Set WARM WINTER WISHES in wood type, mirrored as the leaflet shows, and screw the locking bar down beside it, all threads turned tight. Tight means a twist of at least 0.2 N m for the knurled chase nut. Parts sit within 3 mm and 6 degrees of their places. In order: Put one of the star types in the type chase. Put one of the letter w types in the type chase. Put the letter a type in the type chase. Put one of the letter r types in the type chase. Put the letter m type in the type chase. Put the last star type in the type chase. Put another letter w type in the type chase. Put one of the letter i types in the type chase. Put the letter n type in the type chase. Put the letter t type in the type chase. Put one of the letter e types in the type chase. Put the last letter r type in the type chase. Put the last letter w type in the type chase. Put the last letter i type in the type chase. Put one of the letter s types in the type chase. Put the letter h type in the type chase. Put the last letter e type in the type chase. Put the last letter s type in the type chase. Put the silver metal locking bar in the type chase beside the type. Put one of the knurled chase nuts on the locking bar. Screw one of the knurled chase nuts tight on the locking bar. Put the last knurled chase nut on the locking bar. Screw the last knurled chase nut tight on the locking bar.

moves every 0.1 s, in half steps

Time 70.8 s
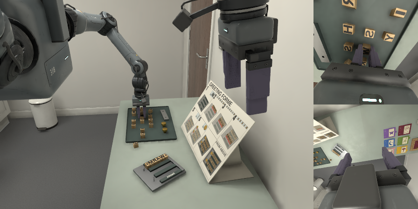C527 R535542344515599499504499400094e454468318 L475668550500600500400500493021e432540570

hold
L498492500
L500480498
L500464498500498500500
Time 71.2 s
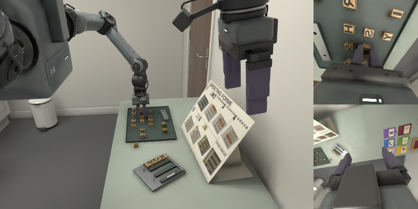C527 R535542344515599499504499400094e454468318 L475665550501600500400501492021e431539570

L504452494500494500500
L510452471500484500500
L518462445502472500500
L529476416502460498500
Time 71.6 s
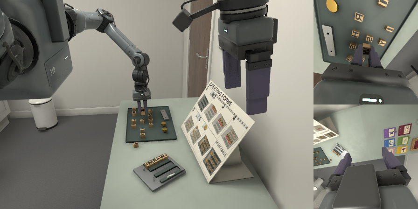C527 R535542344515599499504499400094e454468318 L478656541501600501403501476021e429536571

L537488397500448496500e567512478
L539494389502440496500e586516466
L539496387502434498500
L537498387502428498500
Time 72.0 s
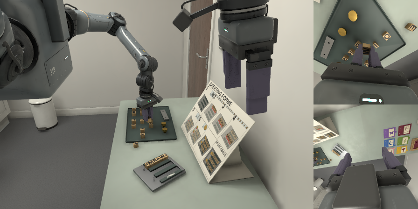C527 R535542344515599499504499400094e454468318 L486654517503600503425504434021e446540564

L539498389504424496500
L539498387504424496500
L539496387504422498500e593532412
L537496387506422500500e588530402
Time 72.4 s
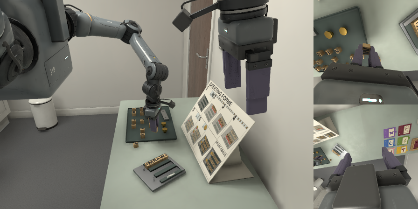C527 R535542344515599499504499400094e454468318 L495653492502600508474508404021e466547548

L537496387506424500500e579526395
L535498388504426500500e575510387
L535498390504430500500e572488379
L534498398504440500500e561476382
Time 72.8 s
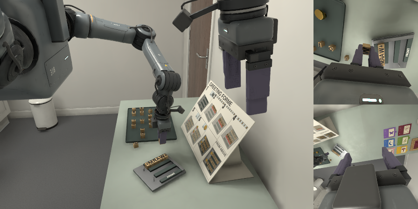C527 R535542344515599499504499400094e454468318 L503653467497599511527512404021e484549523

L530500408504450500500e538492399
L525504424502460500500e519512421
L520512439502470502500
L515518455500480500500
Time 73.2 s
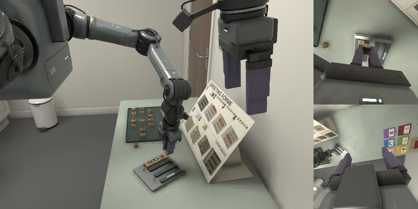C527 R535542344515599499504499400094e454468318 L508655451492599512553514416021e489550503

L508522469500486500500
L505520488500492500500
L502516496500496500500
L500510500
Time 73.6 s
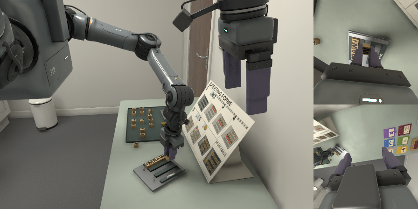C527 R535542344515599499504499400094e454468318 L509659448492599511557514419021e489554498

L500506500
hold
hold
hold
L500510500
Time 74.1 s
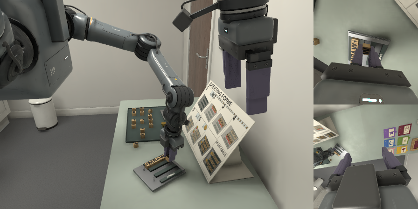C527 R535542344515599499504499400094e454468318 L509659448492599511557514419021e489554497

L500518500
L498520500
L500518498
L502512496
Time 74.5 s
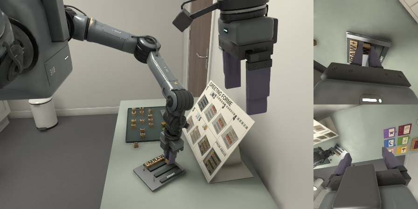C527 R535542344515599499504499400094e454468318 L509664448492599512557514419021e488557496

L504506496498500498500
L502506500494500494500
L500508502487500491500
L500508502485500489500
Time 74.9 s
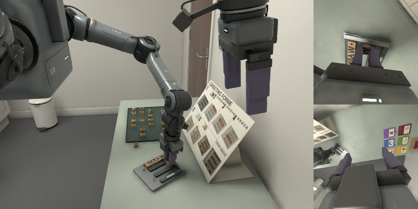C527 R535542344515599500504499400094e454468318 L509665447496600507558508419021e488557500

L500508504485500491500
hold
hold
L500500500500500500500
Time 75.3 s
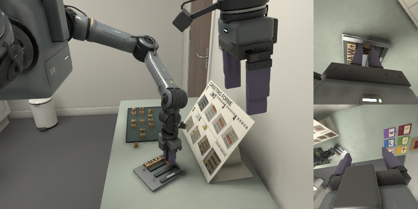C527 R535542344515599500504499400094e454468318 L509666448500600500558500419021e486558506

hold
hold
L500500500502500500510
L500500500502500500507
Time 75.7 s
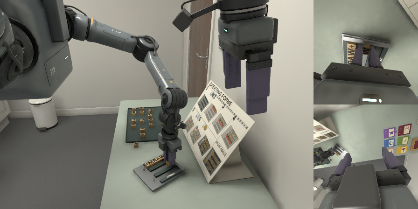C527 R535542344515599499504499400094e454468318 L509666448500600500558500419021e486558506

L500500500500500500500
hold
hold
hold
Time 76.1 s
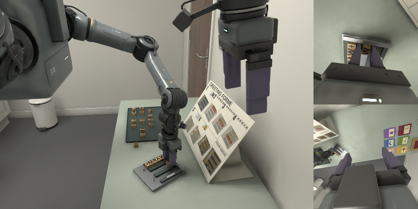C527 R535542344515599499504499400094e454468318 L509666448500600500558500419028e486558506

hold
hold
L500492500
L500482502500502500506
L497470508500508500500
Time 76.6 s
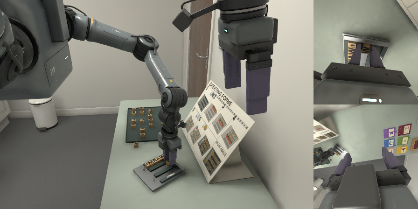C527 R535542344515599499504499400094e454468318 L509664448500600500558500418028e486557507

L491462519500518500500
L481466543500534500500
L468476568500550500500e490462567
L459488587500568500500e483458577
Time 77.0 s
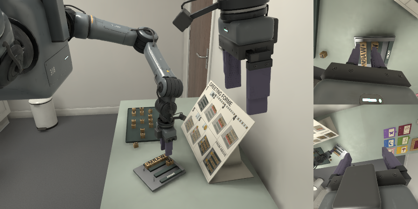C527 R535542344515599500504499400094e454468318 L505657457501600500535500406034e486550517

L456494595500582502500
L454498599500588502500
L454500597500592500500
L454500593500594500500e453474577
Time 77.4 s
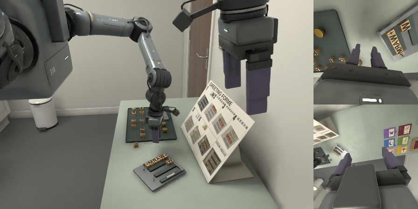C527 R535542344515599500504499400094e454468318 L495656479500600500470500405034e479541535

L456500591500592500500e441488578
L458500593500590500500e427498581
L458500591500586502500e417504579
L461502583500574500500e422500565
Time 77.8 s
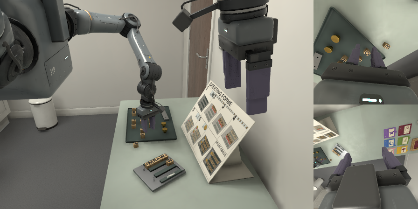C527 R535542344515599500504499400094e454468318 L485656500500600500416500446034e463540553

L465506572500562500500e427500553
L472508562500550500500e440500538
L477514552500538500500e458498525
L484520537500528500500
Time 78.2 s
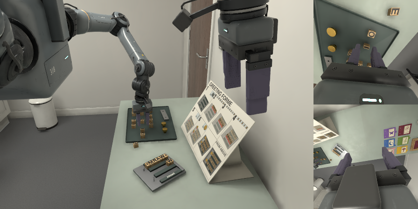C527 R535542344515599500504499400094e454468318 L478658514500600500402500482034e449540562

L489522523500520500500
L495518510502512500500
L498514504e496512500
L500510500500502500500e494514500
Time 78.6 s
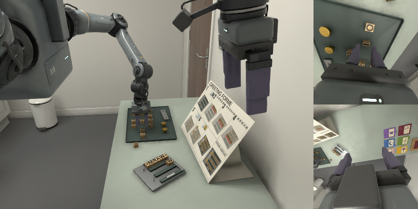C527 R535542344515599499504499400094e454467318 L477662517500600500400500492034e448541563

L498506500e494508502
L502502500e494506502
Le496502502
hold
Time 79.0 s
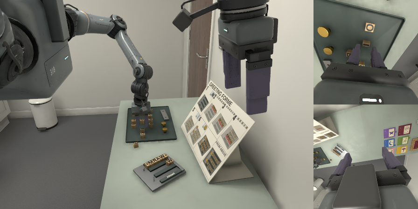C527 R535542344515599499504499400094e454468318 L477663517500600500400500493034e446543563

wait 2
L500506500
L500514500
L500518500500502500500
L500520500500502500481
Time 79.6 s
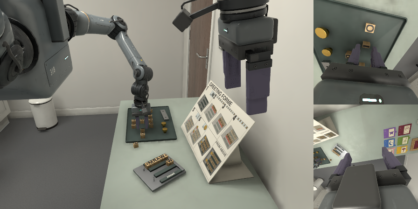C527 R535542344515599499504499400094e454468318 L477666517500600500400500494034e447544563

L500516502
L500510500
hold
hold
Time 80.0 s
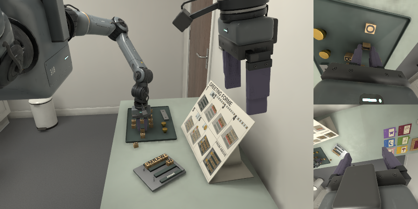C527 R535542344515599499504499400094e454468318 L477668517500600500400500494022e448545562

hold
hold
L500500500500500500491
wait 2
L500492500
L500480500500498500500
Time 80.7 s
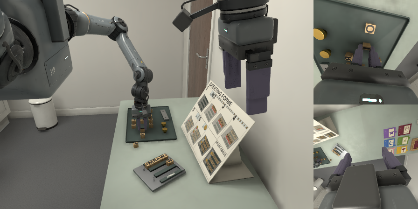C527 R535542344515599499504499400094e454468318 L477667517500600500400500494021e448545562

L502462498500496500500
L503450492500490500500
L510452471500476498500
L520464445500460498500
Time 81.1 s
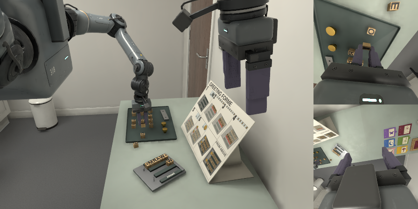C527 R535542344515599500504499400094e454468318 L479657513501600500402501479021e446542564

L531478416502442498500
L538486399504424496500e586520440
L537492395504414496500
L537496397504410496500
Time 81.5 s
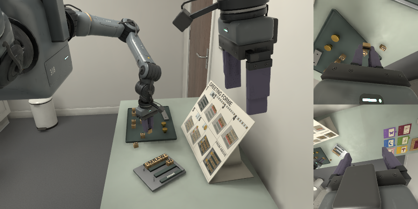C527 R535542344515599499504499400094e454468318 L486654494503600503424504435021e463546551

L535498398504406496500
L537496397506402496500e572532397
L535496398506404498500e579502381
L535496398506408500500e576478373
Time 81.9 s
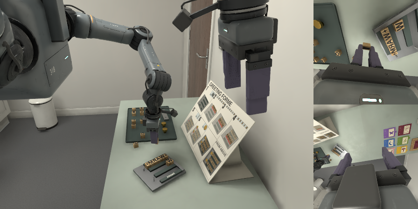C527 R535542344515599499504499400094e454467318 L495653468500600509495509401021e480551528

L534496406506416500500e558480380
L529498414506428500500e539486395
L523504426504442502500e523498414
L522510438502456502500e510510433
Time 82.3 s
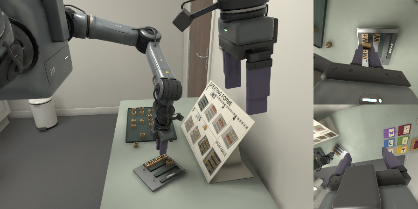C527 R535542344515599499504499400094e454468318 L501654449494599512544513411021e490549505

L515516455500468500500
L508520469500478500500
L505520484500488500500
L504518494500494500500
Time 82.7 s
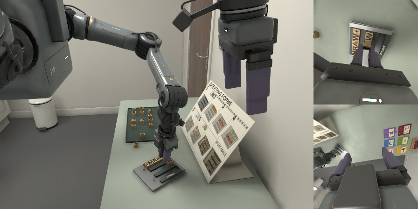C527 R535542344515599499504499400094e454467318 L503658443492599511557514419021e490553496

L500512500500496500500
L500506500
hold
L500502500
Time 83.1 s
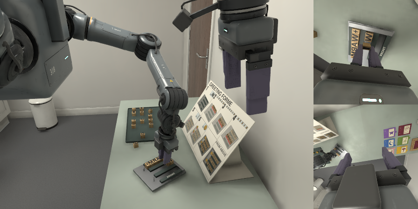C527 R535542344515599499504499400094e454468318 L503659443492599511558514419021e489554496

hold
L500500500
hold
L500508500
L500518500
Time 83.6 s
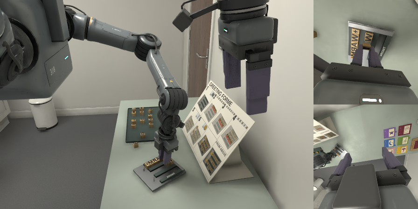C527 R535542344515599499504499400094e454468318 L503660443492599511558514419021e489554495

L500520500
L500518500
L502512498
L504506496
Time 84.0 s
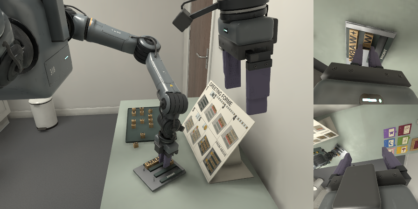C527 R535542344515599499504499400094e454468318 L503664443492599511558514419021e488556494

L502506498494500494500
L500508502487500491500
L500508502485500489500
L500508502487500491500
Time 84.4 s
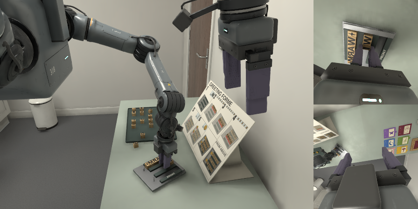C527 R535542344515599500504499400094e454468318 L504665444498600504558504419021e487557501

L500506502492500495500
hold
hold
hold
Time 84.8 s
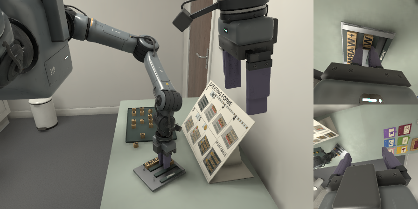C527 R535542344515599500504499400094e454468318 L504666444500600500558500419021e487558504

L500500500500500500510
L500500500500500500507
hold
hold
hold
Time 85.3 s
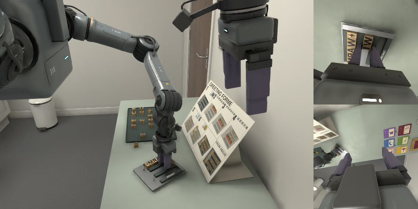C527 R535542344515599499504499400094e454468318 L504666444500600500558500419028e487558504

hold
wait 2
L500492500
L498482502500502500506
L497468512500506500500
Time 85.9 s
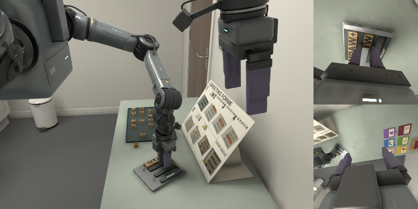C527 R535542344515599499504499400094e454468318 L503663444500600500557500418028e487557505

L494458528500512500500
L488464561500522500500
L480478589500532500500e485462583
L475490610500542500500e474464594
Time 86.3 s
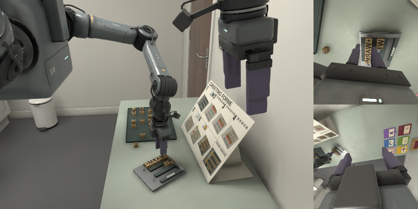C527 R535542344515599500504499400094e454468318 L500656460501600500539500408034e486549518

L473496616500548502500e464466597
L472500620500552502500e456468593
L472500620500558500500e448466592
L472500620500560500500e441468586
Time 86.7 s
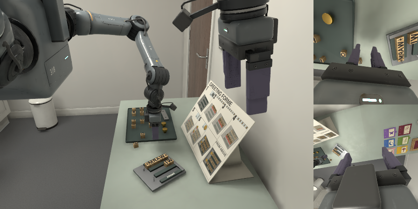C527 R535542344515599500504499400094e454468318 L494656483500600500504500400034e476542539

L472500620500562500500e427478587
L472500620500564500500e413494584
L472500620500564500500e405494578
L474500620500564500500e402494568
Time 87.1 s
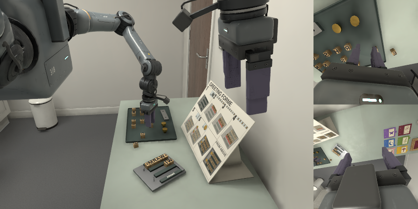C527 R535542344515599500504499400094e454468318 L487656513500600500452500412034e457538558

L474500620500566500500e405492556
L472502620500564500500e411488546
L472500620500562500500e416492535
L472500620502560500500
